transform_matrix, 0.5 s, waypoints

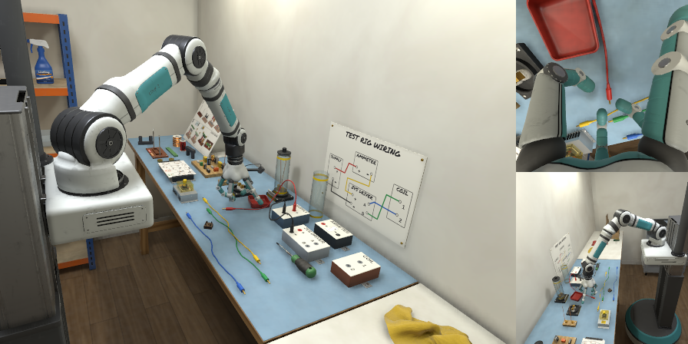R 588 333 52, 8 2 -100, -99 -14 -8, 44, tips 0 -30 132, 112 -37 130, 18 24 132, -18 24 133, -110 -36 132. Base. Camera 2 -814 665, 47 80 -36, 87 -48 7
matrix: 0.144 -0.986 0.082 0.588 -0.990 -0.143 0.017 0.333 -0.005 -0.084 -0.996 0.052; gripper: 0.044; thumb: 0.000 -0.030 0.132; index: 0.112 -0.037 0.130; middle: 0.018 0.024 0.132; ring: -0.018 0.024 0.133; little: -0.110 -0.036 0.132
base: 0.000 0.000 0.000

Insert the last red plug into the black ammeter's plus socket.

matrix: 0.129 -0.988 0.088 0.587 -0.992 -0.128 0.016 0.335 -0.005 -0.090 -0.996 -0.003; index: 0.113 -0.037 0.129; middle: 0.017 0.024 0.133; ring: -0.017 0.023 0.133; little: -0.113 -0.037 0.128
